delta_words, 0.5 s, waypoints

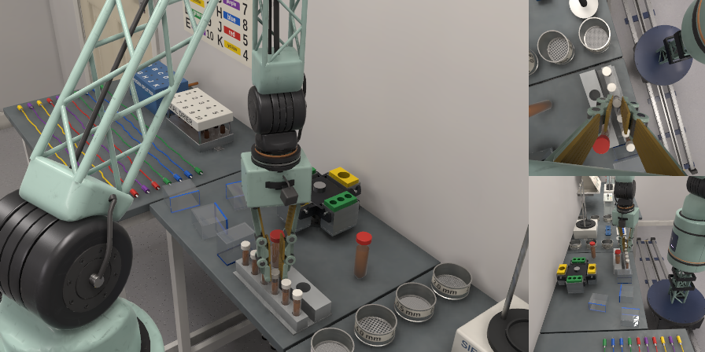R 26 813 928, 1 100 -9, -99 -1 -17, 20. Camera 913, 0 54 84, 100 -1 0

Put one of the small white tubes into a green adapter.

R right 1 up 9 near 1 ccw 1 close 11
